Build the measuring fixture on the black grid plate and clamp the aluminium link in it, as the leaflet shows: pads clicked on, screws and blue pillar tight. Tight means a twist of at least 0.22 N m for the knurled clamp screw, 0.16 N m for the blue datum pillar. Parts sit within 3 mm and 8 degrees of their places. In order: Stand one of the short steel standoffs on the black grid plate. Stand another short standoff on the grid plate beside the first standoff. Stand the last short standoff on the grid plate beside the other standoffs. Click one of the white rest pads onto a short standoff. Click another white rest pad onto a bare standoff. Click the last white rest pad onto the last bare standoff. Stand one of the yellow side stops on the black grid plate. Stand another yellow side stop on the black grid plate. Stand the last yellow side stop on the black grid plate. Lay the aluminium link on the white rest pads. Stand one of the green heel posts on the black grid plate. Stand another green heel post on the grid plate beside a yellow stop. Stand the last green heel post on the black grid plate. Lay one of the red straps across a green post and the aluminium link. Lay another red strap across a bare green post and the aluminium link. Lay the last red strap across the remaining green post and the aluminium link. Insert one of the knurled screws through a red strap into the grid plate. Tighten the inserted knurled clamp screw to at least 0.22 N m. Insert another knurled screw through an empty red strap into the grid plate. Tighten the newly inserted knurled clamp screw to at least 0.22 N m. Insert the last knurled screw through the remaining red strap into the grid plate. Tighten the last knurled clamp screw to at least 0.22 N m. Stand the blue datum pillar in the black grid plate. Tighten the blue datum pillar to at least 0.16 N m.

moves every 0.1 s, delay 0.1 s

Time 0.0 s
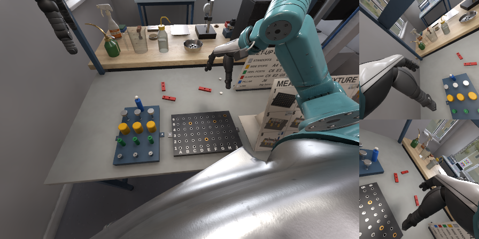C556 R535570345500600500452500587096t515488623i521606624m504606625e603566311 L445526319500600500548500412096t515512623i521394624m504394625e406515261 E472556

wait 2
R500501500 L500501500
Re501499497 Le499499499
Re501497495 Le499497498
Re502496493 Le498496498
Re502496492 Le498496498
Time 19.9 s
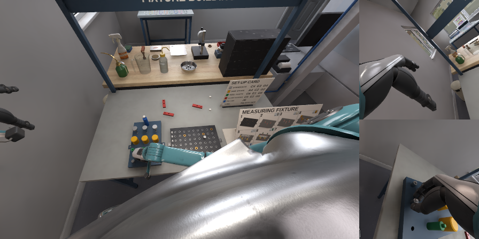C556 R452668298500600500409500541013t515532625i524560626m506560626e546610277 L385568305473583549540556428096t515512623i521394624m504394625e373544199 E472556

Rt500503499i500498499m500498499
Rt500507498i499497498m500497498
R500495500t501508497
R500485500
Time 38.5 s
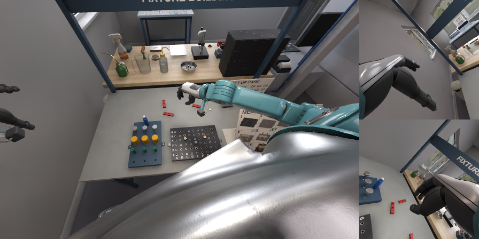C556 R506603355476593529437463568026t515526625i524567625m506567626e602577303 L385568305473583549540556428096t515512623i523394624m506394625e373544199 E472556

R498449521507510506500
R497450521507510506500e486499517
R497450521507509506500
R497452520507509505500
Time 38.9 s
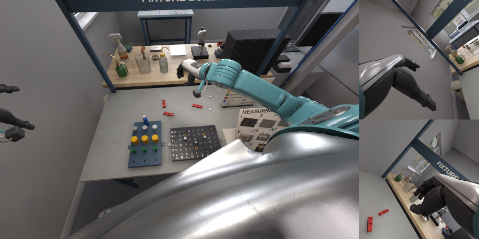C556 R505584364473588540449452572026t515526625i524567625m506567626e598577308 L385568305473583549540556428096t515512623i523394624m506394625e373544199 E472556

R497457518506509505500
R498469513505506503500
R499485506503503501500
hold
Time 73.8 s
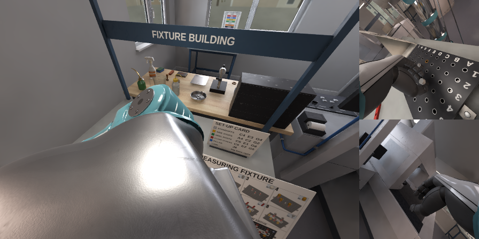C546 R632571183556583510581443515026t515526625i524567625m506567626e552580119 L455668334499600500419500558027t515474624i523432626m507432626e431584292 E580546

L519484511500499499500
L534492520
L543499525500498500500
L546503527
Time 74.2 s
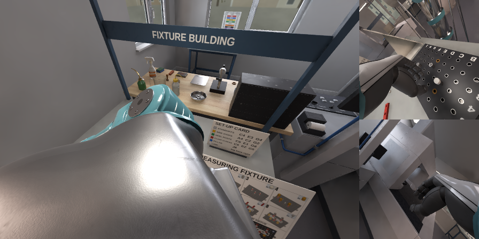C546 R632571183556582510581443515026t515526625i524567625m506567626e552580119 L468664341500600500418500557027t515474624i523432626m507432626e433586297 E580546

L546505527500498500500
L546506526
L546506526500498500500
L546505527
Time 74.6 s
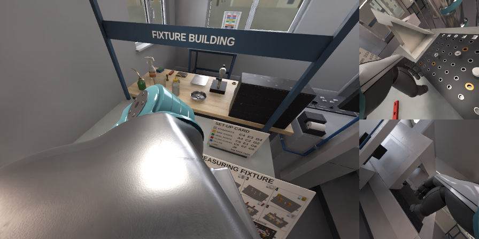C546 R632571183556583510581444515026t515526625i524567625m506567626e552580119 L487666352500600499416500555027t515474624i523432626m507432626e443593310 E580546

L546505527501498500500
L546505526
L546505526500498500500
L546505526500498499500
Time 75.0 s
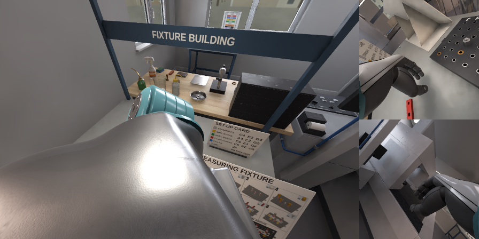C546 R632571183556583510581443515026t515526625i524567625m506567626e552580119 L507669364500600499415500553027t515474624i523432626m507432626e456597322 E580546

L545505522
L543505516501499500500
L532507507
L520510499
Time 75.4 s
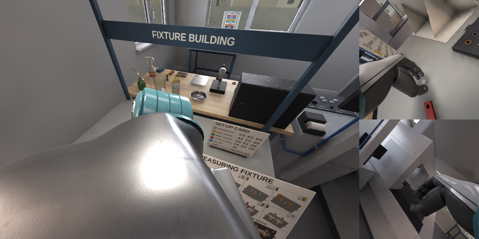C546 R632571183556583510581444515026t515526625i524567625m506567626e552580119 L524671371500600500414500551027t515474624i523432626m507432626e470599330 E580546

L509508496
L503503498
hold
L500500500
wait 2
L500508500
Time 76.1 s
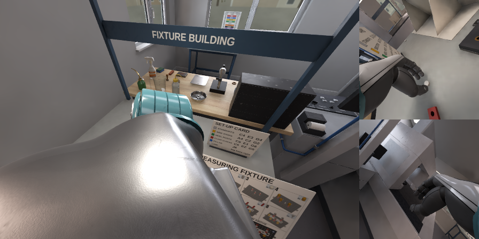C546 R632571183556582510581443515026t515526625i524567625m506567626e552580119 L526673370500600500414500551027t515474624i523432626m507432626e473600330 E580546

L500516500
L500516500500499500500
L500511500
L500506500
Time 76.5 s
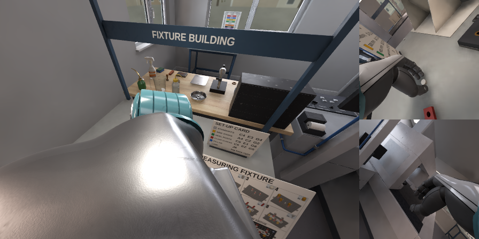C546 R632571183556583510581444515026t515526625i524567625m506567626e552580119 L526679370500600500414500551027t515474624i523432626m507432626e476601330 E580546

L500503500
hold
hold
hold
L499501500500501500500t500501500i501499499m499500499
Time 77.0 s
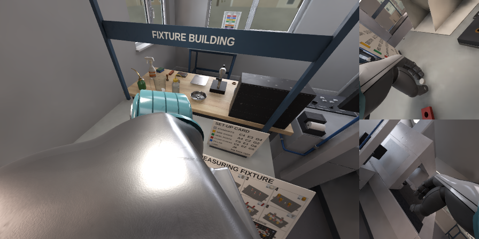C546 R632571183556582510581443515026t515526625i524567625m506567626e552580119 L526680370500600500414500550027t515474624i523433626m507432626e477601331 E580546

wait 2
Lm500500501
Li499500501
Lt500499501i499501501m500502501
Lt500496501i500504501m500505500
Lt500496500i500506500m500506500
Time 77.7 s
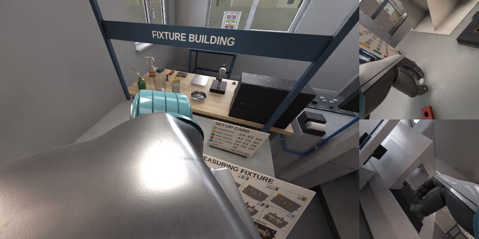C546 R632571183556582510581443515026t515526625i524567625m506567626e552580119 L526680370500600500414500551026t515473625i524432626m506433626e476601331 E580546

L500501500t500494500i500507500m500506500
Lt500493500i500507500m500506500
Li500506500m500506500
Lt500493499i500507499m500506499
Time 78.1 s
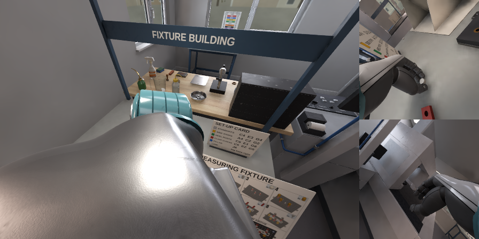C546 R632571183556582510581443515026t515526625i524567625m506567626e552580119 L526679370500600500414500551013t515468625i524440626m506441626e476601331 E580546

Lt500496499i500507499m500506499
Lt500494498i499502499m500501499
Lt501490497i499503498m500502498
L500499500
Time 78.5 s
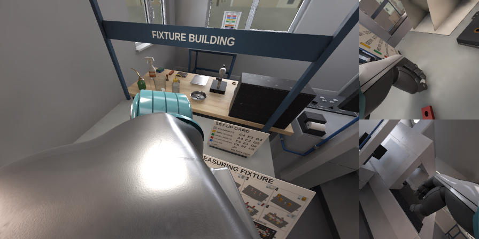C546 R632571183556582510581443515026t515526625i524567625m506567626e552580119 L526679370500600500414500551009t515468625i524443626m506444626e476601331 E580546

L500490500
L498480500i499504499
L487477501
L473480498
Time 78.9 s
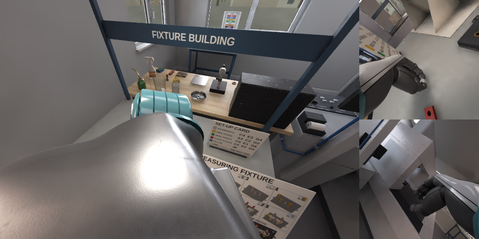C546 R632571183556583510581444515026t515526625i524567625m506567626e552580119 L525674370500600500414500551008t515466625i524443626m506443625e471599330 E580546

L464486486
L461491471500501500500
L460494464500502500500
L460494462499502500500e464495464
